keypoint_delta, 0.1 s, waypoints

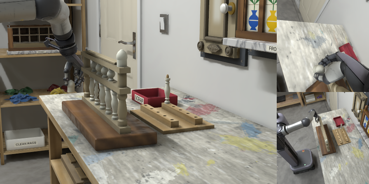R -245 281 1542, -24 95 -20, 72 31 62, 22, tips 12 21 104, 19 55 105, 6 57 105, -9 37 47. Base. Camera 364, 0 20 98, 100 0 0

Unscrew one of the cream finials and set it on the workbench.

R500549500511505510488495491t502514497i499494498m500494498r500500500 B500499500
